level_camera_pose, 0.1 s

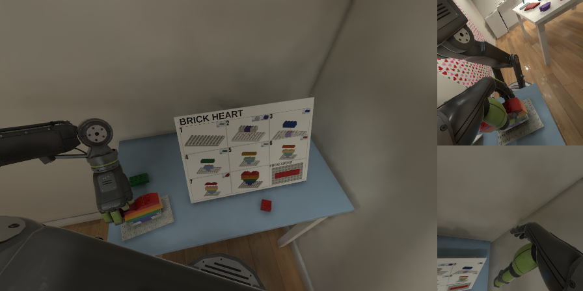R 249 101 442, 0 100 -1, 25 1 97, 96, tips 15 -12 123, 21 106 124, 4 106 125, -13 107 122, -28 104 102. L -275 532 176, -10 99 -6, -37 2 93, 27, tips 15 -26 124, 23 -67 125, 6 -68 125, -10 -43 56, -22 -42 51. Base. Camera 652, 0 80 60, 100 0 0
R562525361500600499525501597096t500500500i500500500m500500500r500500500l500500500 L431633294490599494463502593027t500500500i500500500m500500500r500500500l500500500 B500500500

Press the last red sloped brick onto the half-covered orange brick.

L431635294491599495463501593011t503470490i499514496m499514495r500500501l501501501
